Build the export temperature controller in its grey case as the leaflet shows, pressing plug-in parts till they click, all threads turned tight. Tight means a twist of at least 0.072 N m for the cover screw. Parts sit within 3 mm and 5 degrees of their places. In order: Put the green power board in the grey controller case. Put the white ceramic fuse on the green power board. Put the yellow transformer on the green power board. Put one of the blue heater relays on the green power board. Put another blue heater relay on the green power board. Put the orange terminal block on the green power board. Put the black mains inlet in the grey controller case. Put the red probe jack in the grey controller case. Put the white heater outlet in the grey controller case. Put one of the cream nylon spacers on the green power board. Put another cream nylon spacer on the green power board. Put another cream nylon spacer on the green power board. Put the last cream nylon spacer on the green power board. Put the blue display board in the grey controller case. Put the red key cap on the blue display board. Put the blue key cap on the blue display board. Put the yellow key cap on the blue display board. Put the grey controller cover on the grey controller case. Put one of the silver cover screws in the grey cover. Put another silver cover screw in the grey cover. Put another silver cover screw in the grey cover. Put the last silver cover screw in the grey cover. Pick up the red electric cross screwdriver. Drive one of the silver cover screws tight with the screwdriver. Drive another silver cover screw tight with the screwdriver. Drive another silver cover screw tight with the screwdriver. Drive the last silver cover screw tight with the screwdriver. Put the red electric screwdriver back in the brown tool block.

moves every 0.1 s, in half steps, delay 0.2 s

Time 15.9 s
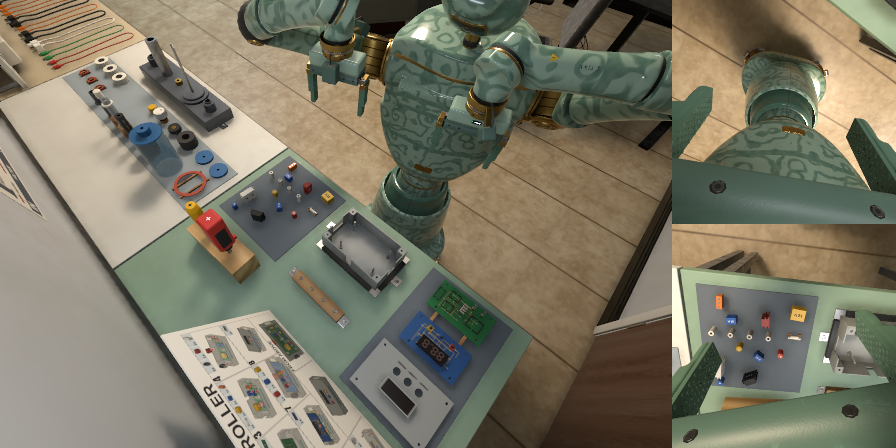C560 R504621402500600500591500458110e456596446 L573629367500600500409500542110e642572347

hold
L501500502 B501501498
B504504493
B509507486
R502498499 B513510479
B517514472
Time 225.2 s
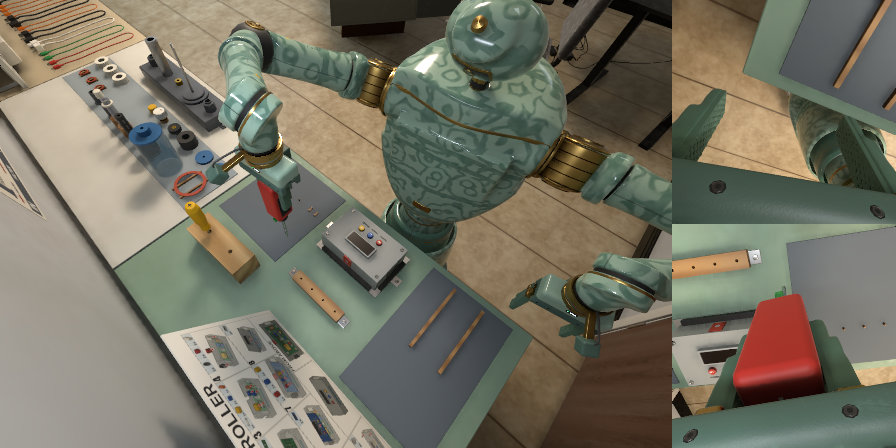C560 R474627339501600499423501563042e460589407 L608661285500600499417501556090e679612298

R394494477500506503500
R401498479500506503500
R428510485
R456520491
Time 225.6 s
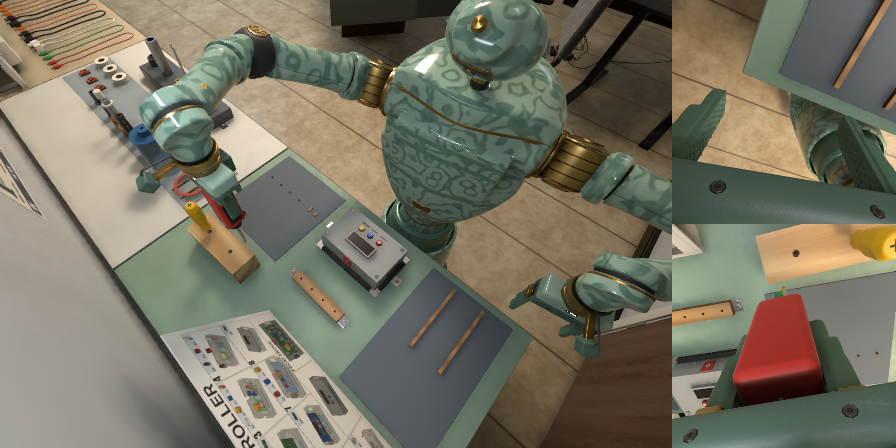C560 R446627333502600499425502567042e461589402 L608661285500600499417501556090e679612298

R480516497
R496508499
hold
hold
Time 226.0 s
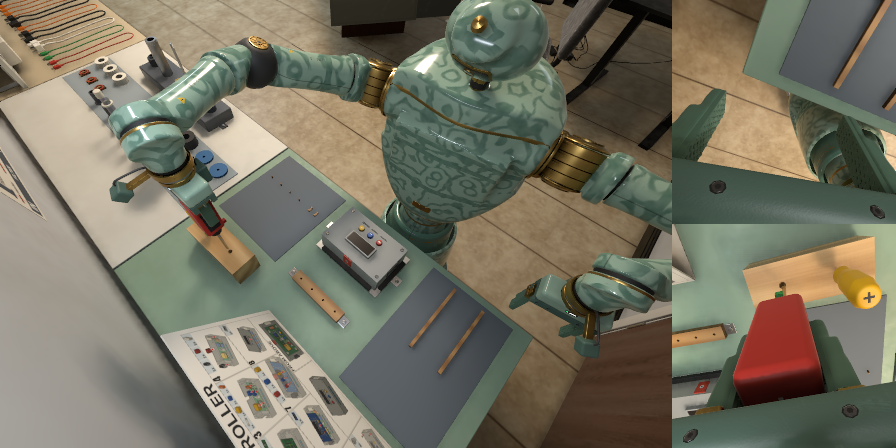C560 R438631331501600499426501567042e462591397 L608661285500600499417501556090e679612298

hold
hold
R503510503500502500500
R504526501
R501542501
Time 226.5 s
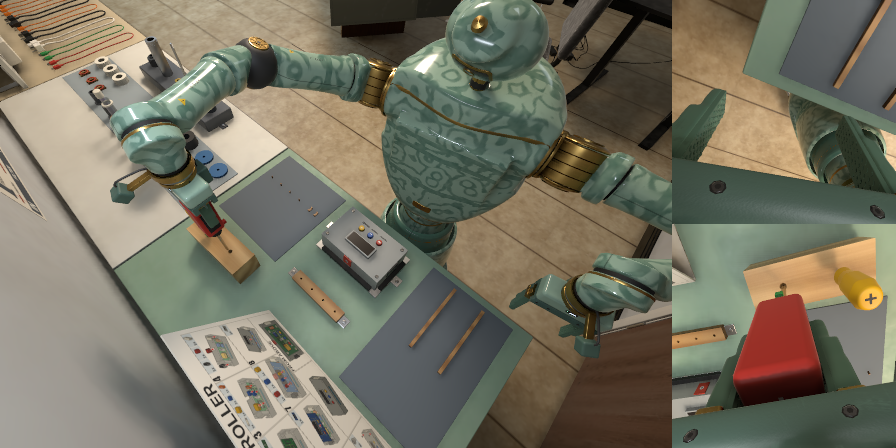C560 R438631331501600499426501567042e462592397 L608661285500600499417501556090e679612298

R500550500
R501550501
R501544501
R501534501500500500500
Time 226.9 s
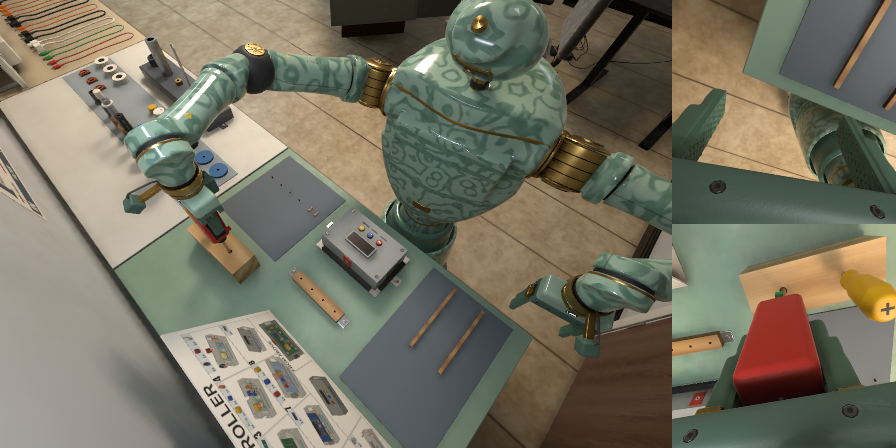C560 R438638331501600499426501568042e460596399 L608661285500600499417501556090e679612298

R501524501
R501510501
hold
hold
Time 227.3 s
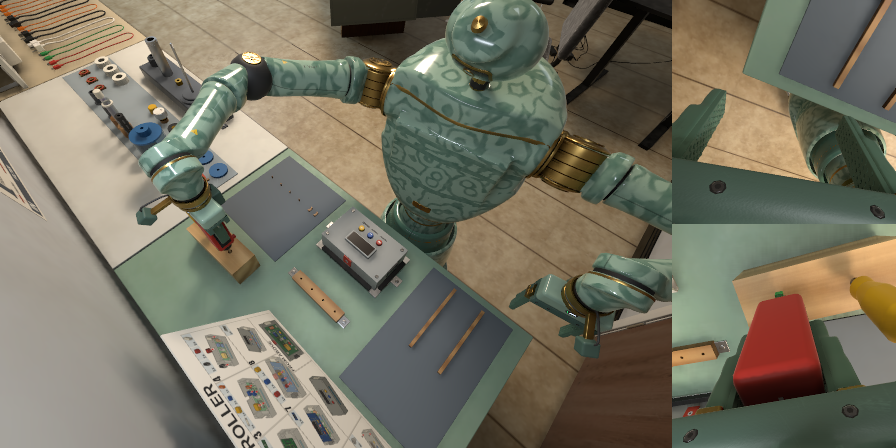C560 R438648331501600499427501568042e458601400 L608661285500600499417501556090e679612298

R501498501500500500516
hold
hold
hold
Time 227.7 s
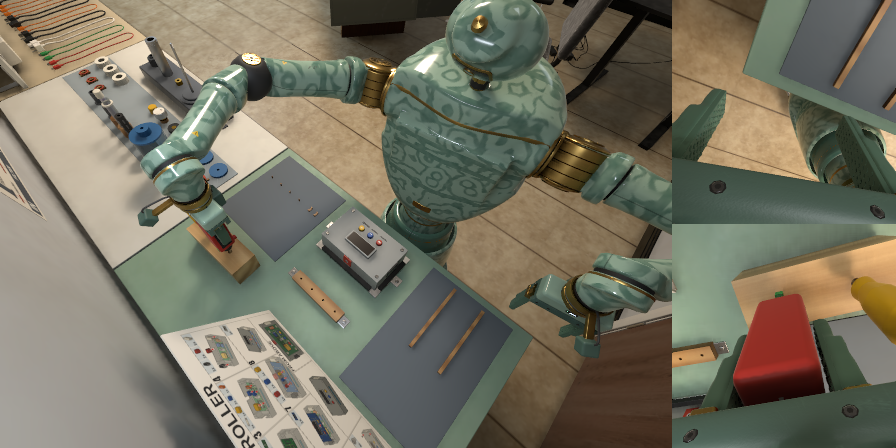C560 R438649331501600499427501568058e457601400 L608661285500600499417501556090e679612298

R500496500
R500476500
R501448501
R501418501
R506404503
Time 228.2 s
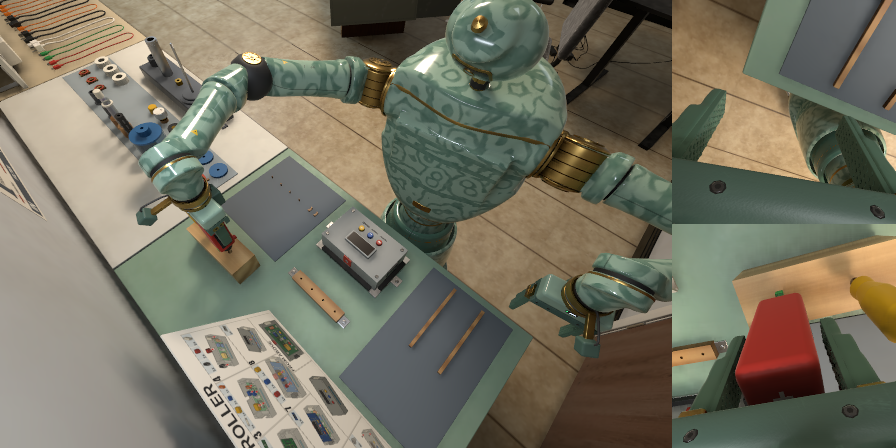C560 R438647331501600499427501568058e458600400 L608661285500600499417501556090e679612298

R531422514
R558448526
R575472537
R585486541
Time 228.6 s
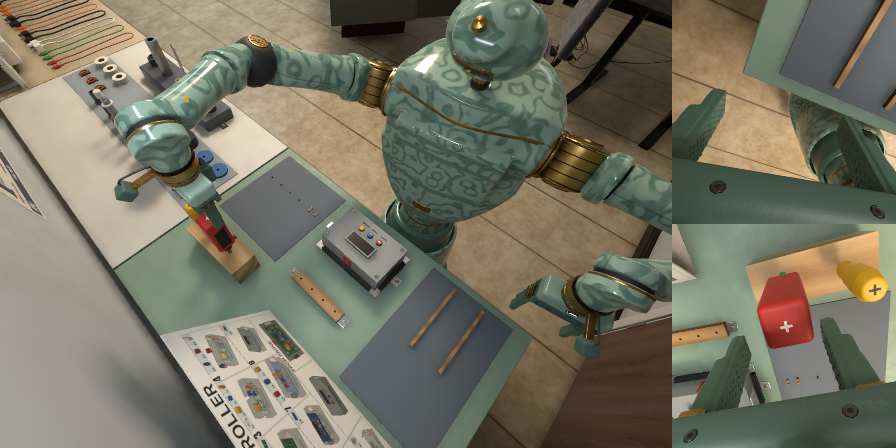C560 R440630331501600499427502568058e462590399 L608661285500600499417501556090e679612298

R585492538
R577494533
R558496526
R540498519
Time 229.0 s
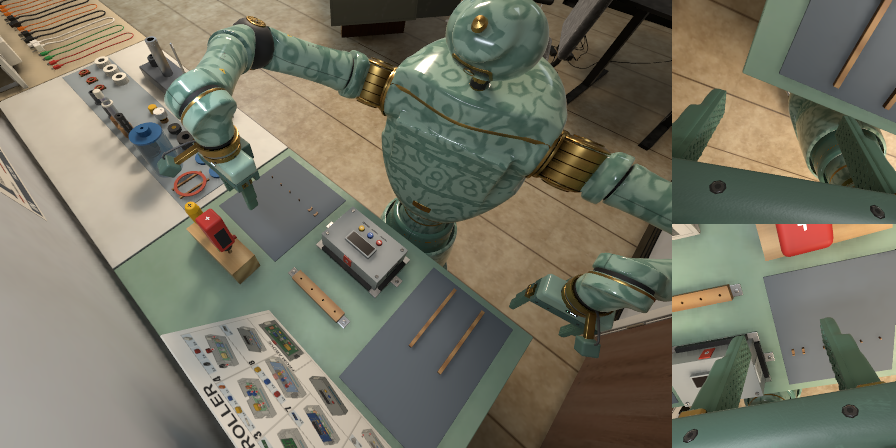C560 R459625340500600499426501568058e460588410 L608661285500600499417501556090e679612298

R520498511
hold
R501500501
hold
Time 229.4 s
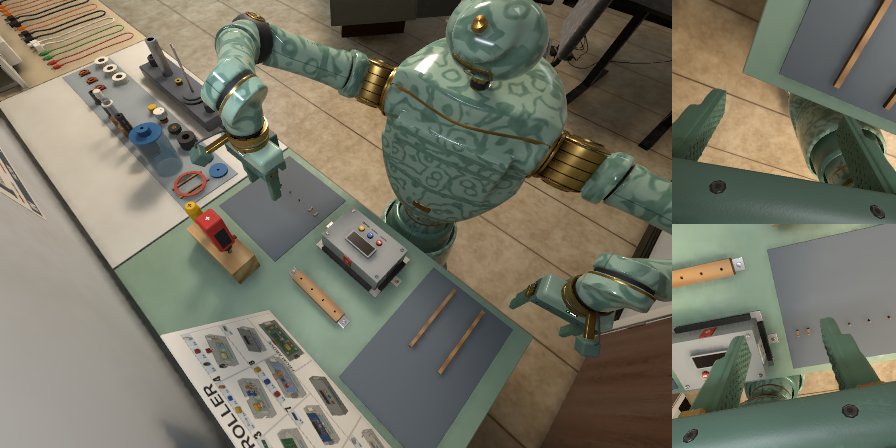C560 R468624344500600499427501568058e459588413 L608661285500600499417501556090e679612298

hold
hold
hold
hold
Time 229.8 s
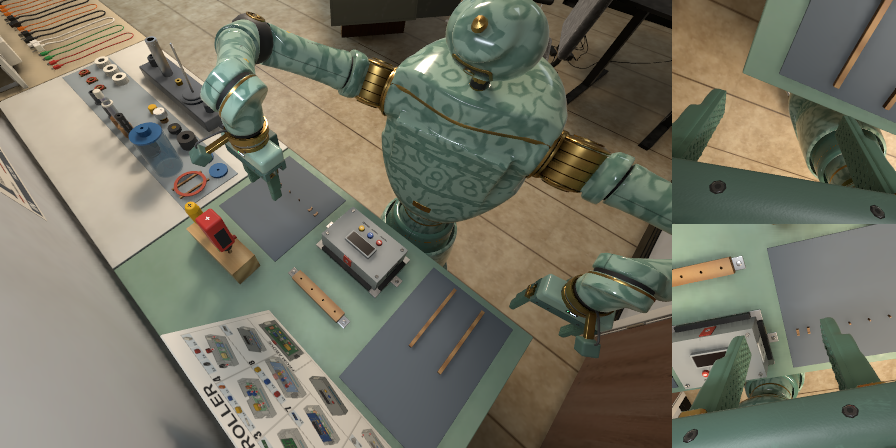C560 R468624344501600499426501568058e459588413 L608661285500600499417501556090e679612298

hold
hold
hold
hold
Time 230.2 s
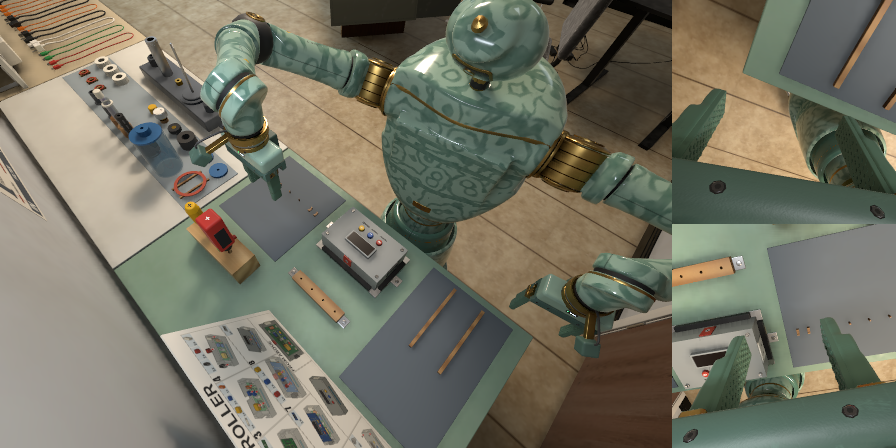C560 R468624344501600499426501568058e459588413 L608661285500600499417501556090e679612298

done
